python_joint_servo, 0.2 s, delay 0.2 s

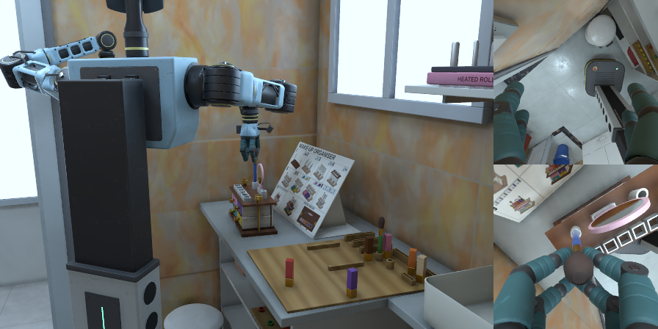R joints 80 23 -86 67 -98 88 40, 566 -125 238, -2 -1 -100, -100 -6 2, 8, tips 18 -10 130, 19 14 130, -19 5 130, -19 -6 130. L joints 148 82 -122 122 110 -107 131, 353 336 450, 0 0 -100, 0 -100 0, 112, tips 19 66 131, 19 -66 131, -19 -66 131, -19 66 131. Torso joints 859. Base. Camera -952 -696 568, 91 35 -21, 36 -93 -1
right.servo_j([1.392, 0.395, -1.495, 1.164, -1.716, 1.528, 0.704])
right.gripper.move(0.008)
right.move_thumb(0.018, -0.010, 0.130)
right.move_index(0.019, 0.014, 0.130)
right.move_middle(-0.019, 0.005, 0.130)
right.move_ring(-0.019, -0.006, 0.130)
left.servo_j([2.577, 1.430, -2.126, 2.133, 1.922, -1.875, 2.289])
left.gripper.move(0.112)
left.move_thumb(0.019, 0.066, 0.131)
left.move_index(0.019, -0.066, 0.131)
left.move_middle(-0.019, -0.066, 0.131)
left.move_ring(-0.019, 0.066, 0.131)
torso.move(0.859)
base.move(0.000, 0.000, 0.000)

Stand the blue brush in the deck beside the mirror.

right.servo_j([1.375, 0.390, -1.502, 1.152, -1.725, 1.508, 0.699])
right.gripper.move(0.000)
right.move_thumb(0.018, -0.003, 0.127)
right.move_index(0.019, 0.002, 0.126)
right.move_middle(-0.019, -0.007, 0.124)
right.move_ring(-0.019, 0.005, 0.125)
